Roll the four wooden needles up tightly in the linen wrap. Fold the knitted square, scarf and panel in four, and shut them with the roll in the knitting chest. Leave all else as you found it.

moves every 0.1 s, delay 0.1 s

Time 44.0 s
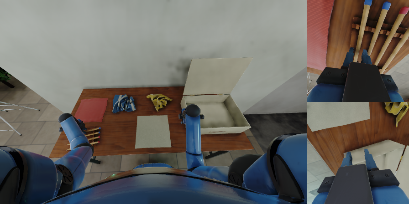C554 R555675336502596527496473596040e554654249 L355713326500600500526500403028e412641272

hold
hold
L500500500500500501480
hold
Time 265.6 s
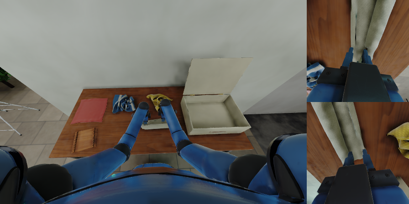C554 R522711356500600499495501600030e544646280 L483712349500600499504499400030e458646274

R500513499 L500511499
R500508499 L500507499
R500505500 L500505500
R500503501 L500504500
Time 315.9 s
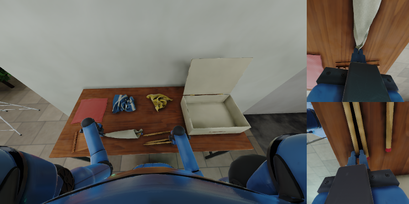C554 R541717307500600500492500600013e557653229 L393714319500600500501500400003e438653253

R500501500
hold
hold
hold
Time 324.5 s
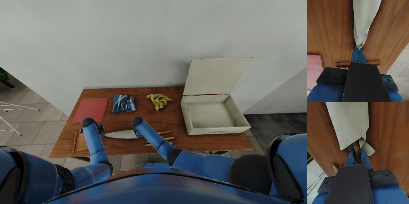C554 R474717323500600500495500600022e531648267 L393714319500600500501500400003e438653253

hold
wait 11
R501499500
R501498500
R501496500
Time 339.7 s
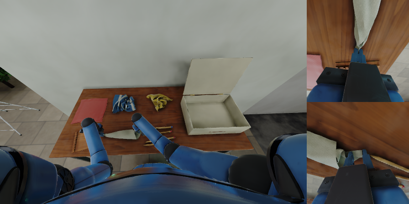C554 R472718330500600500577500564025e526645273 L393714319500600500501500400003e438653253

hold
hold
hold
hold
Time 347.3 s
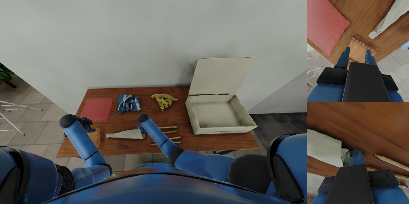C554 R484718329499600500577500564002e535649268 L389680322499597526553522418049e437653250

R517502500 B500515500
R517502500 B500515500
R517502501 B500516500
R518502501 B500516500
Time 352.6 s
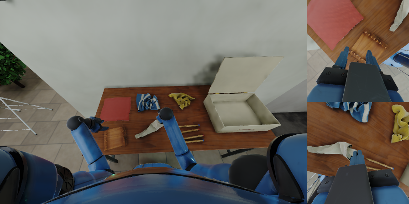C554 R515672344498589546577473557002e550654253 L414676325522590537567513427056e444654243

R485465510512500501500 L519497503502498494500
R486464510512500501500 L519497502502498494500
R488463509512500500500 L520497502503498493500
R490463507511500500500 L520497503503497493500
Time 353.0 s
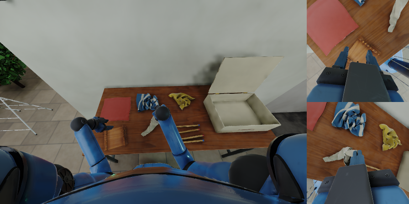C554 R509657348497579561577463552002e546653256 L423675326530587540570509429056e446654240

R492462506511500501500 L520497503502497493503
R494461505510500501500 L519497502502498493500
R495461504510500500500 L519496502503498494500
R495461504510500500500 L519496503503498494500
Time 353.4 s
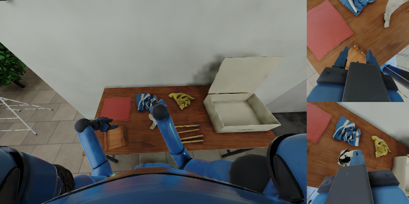C554 R506640350496568573578456545002e542652260 L431674328537582544574504433059e448654236

R495461503509500500500 L519497503502498493500
R496461503509500500500 L519497503502498493500
R496461504510500500500 L519497502503498493500
R496463504509500501500 L518497502502498494500
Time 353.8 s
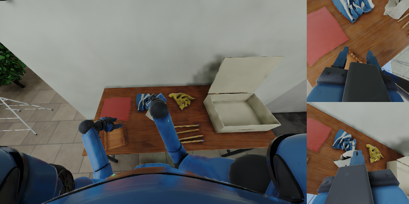C554 R504622352496557582578450539002e537650265 L440672329543576549576499435059e450654233

R496468502508501501500 L516497502502498495500
R497475502506501500500 L512497502502498496500
R498482502505500500500 L508498501501499497500
R499491501
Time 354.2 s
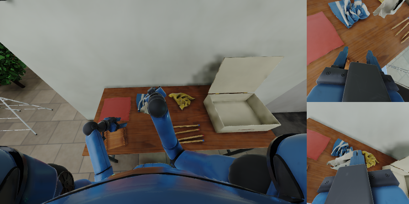C554 R502611353496549587578448533002e533648268 L446671330546572552578495437059e450654230

R500497500 L502499500
hold
hold
hold
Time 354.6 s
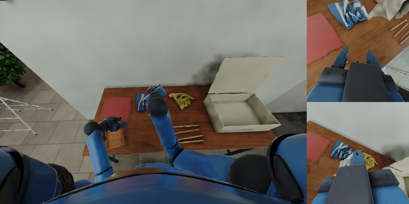C554 R502608353496547588578447532002e532648269 L447671330547571552578494437059e450654230

hold
hold
hold
hold
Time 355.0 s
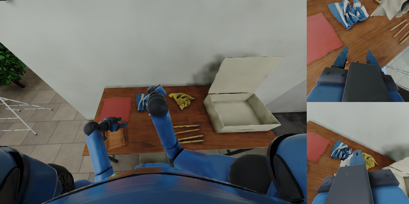C554 R502608353496547588578447532002e532648269 L447671330547571552578494437059e451654230

hold
hold
hold
hold
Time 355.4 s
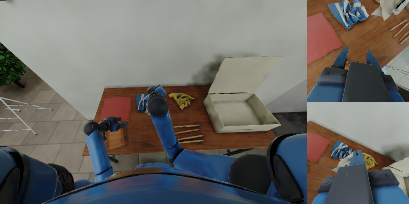C554 R502608353496547588578447532002e532648269 L447671330547571552578494437059e450654230

hold
hold
hold
hold
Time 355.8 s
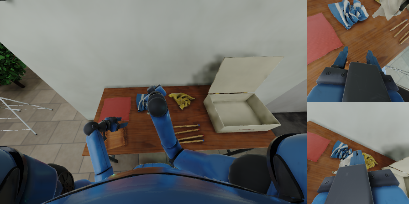C554 R502608353496547588578447532002e532648269 L447671330547571552578494437059e451654230

hold
hold
hold
hold
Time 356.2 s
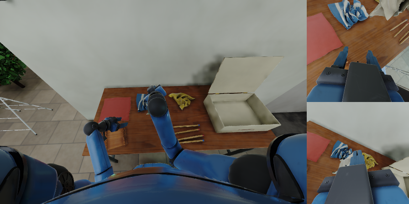C554 R502608353496547588578447532002e532648269 L447671330547571552578494437059e451654230

hold
hold
hold
hold
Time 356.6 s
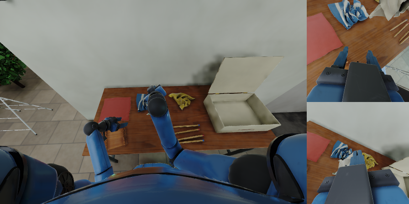C554 R502608353496547588578447532002e532648269 L447671330547571552578494437059e450654230

L500500500501500499500
R500500500500497500500 L502499500502500498500
R499500500500494501500 L504497500503501497500
R499500499499491503500 L506494501506502495500
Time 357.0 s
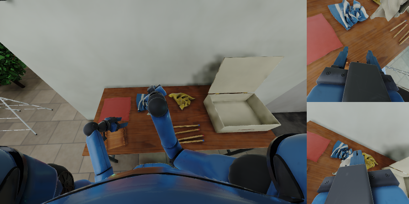C554 R502608353493547588577447535002e534648269 L448671330549569553577494437059e451654229

R499501499498488504500 L508493501507502494500
R499501499498485504500 L510492501508503493500
R498501499498484504500 L511491501510504492500
R498500498498483505500 L511491501510503491500
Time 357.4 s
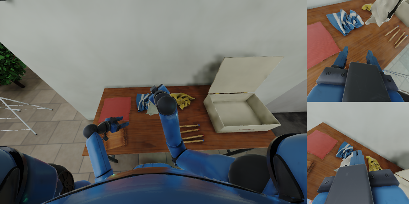C554 R501609353477548584573452548002e537649270 L451668331556560557575494434059e452653228

R498500498498483505500 L511491501510503491500
R499500498498483505500 L511491501510504491500
R499500498498483505500 L510491501510504491500
R498500497499483505500 L510491501510503491500
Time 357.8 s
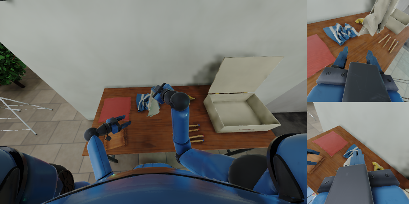C554 R501609352450548572560459569002e545649272 L456664331567540562569495428059e454653225

R498500497499483505500 L511491500510503491500
R499500497498483504500 L511490500510504491500
R500500497498483504500 L510490500509504492500
R499500497498485504500 L509491501509503492500
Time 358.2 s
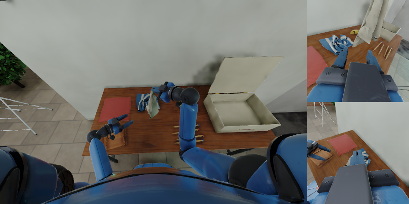C554 R500609351430546556543464583002e549649275 L461660331575521563565497424059e454653224

R499500497498487504500 L508492500508503493500
R500500497498489503500 L506494499506502495500
R500500498499492502500 L504496500504502496500
R500500499500496501500
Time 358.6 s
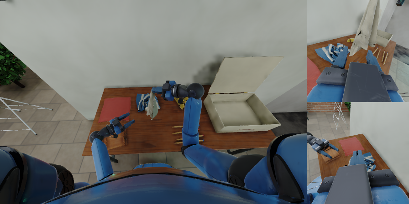C554 R500609350419543541529469591002e552648278 L464657331578507562562500421059e454653224

L500499500501500499500
L500500499
hold
hold
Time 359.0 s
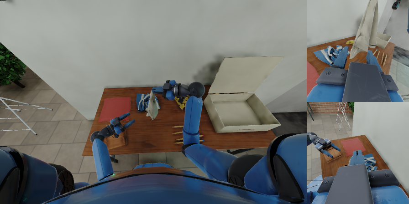C554 R500609350418542539527469591002e552648278 L464656331579505561561500421059e454653224

hold
hold
hold
hold
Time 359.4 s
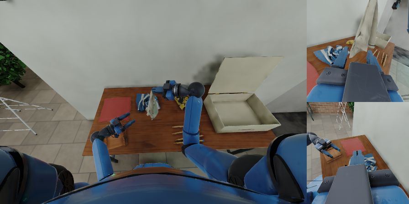C554 R500609350418542539527469591002e552648278 L464656331579505561562500421059e454653224

hold
hold
hold
hold
hold
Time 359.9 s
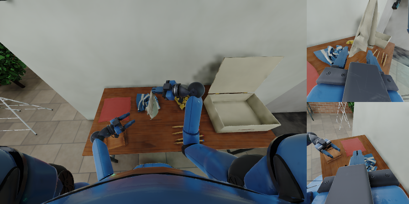C554 R500609350418542539527469591002e552648278 L464656331579505561562500421059e454653224

hold
hold
hold
hold
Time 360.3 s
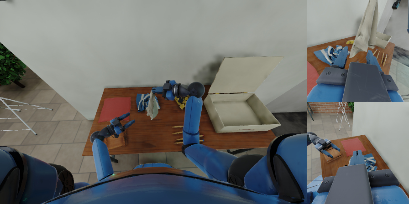C554 R500609350418542539527469591002e552648278 L464656331579505561562500421059e454653224

hold
hold
hold
L504499498499498501500
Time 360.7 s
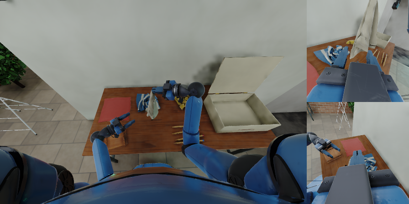C554 R500609350418542539527469591002e552648278 L464656331579505561562500421059e454653224

L509499495498496502497
R500499499 L514499492497493503500
L517499490496490504500
L520498488495489504500
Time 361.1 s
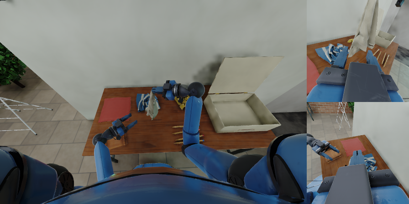C554 R500609349418542539527469591002e552648278 L470656328572512569569499428056e456650213

L522498487494488505493
L522499487494487505500
L520499487494487505496
L516499490495490504500
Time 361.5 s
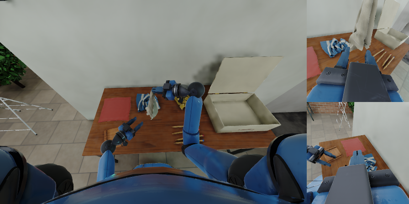C554 R500609350418542539527469591002e551648278 L479656323556524579582499442045e447644197

L512499493497493502500
L511500495497494502500
L511500496497494502500
L513500497497494502500
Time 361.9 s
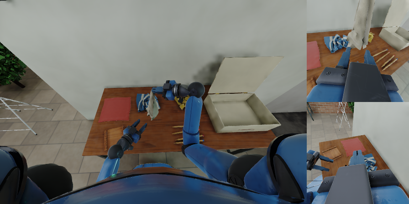C554 R500609350418542539527469591002e552648278 L484655321548529583586499450045e436642195

L514501499498494502497
L514501501498494502500
L513501502497494501500
L515501505497493501496
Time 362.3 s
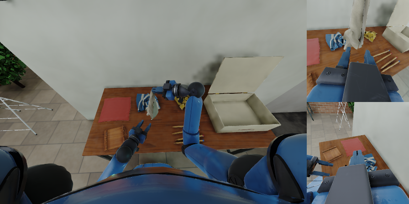C554 R500609350418542539527469591002e552648278 L491656320539534586591500458045e423644205

L519503509497492502500
L518504511497493501500
L512505511498496501500
L506503508
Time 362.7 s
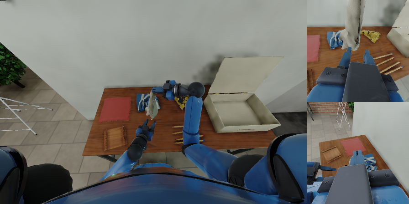C554 R500609349418542539527469591002e551648278 L498658325531538587594500467041e425649217

L501501503500500500500
L499500500
hold
L500500500
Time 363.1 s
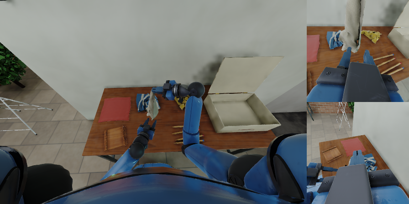C554 R500609350418542539527469591002e552648278 L499658326531537588594500467041e426649218

hold
hold
hold
hold
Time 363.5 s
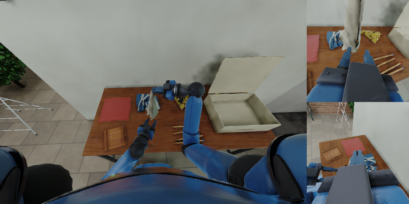C554 R500609350418542539527469591002e552648278 L498658326531538587594500467041e426649217

hold
hold
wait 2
L503503507
L505505514
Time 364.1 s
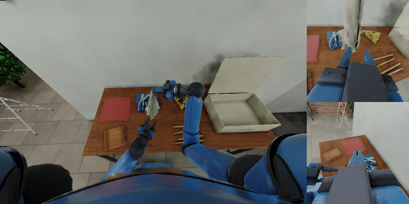C554 R500609350418542539527469591002e552648278 L499659327531538587594500467041e427650218

L505506517
L504506516
L503503509
L501501502
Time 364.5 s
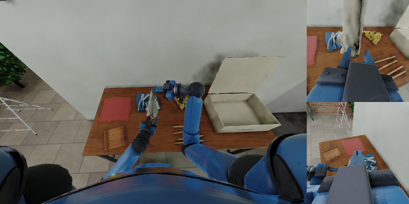C554 R500609349418542539527469591002e551648278 L501661333531538587594500467041e431651221

hold
L500499500500500500460
hold
hold
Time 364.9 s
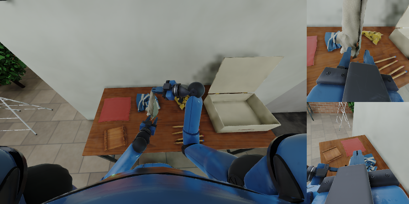C554 R500609350418542539527469591002e552648278 L501661333531538587594500467041e432652222

hold
hold
hold
hold
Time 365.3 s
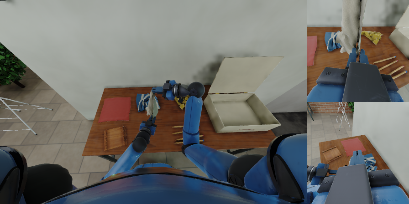C554 R500609350418542539527469591002e552648278 L501661333531538587594500467002e432651222

hold
hold
hold
hold
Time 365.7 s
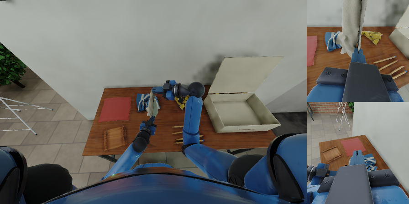C554 R500609350418542539527469591002e552648278 L501661333531538587594500467002e432651222

hold
hold
hold
hold
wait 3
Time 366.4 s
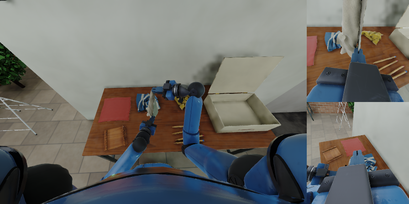C554 R500609350418542539527469591002e552648278 L501661333531538587594500467002e432651222

hold
hold
hold
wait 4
R502500500 L498500500500501501500
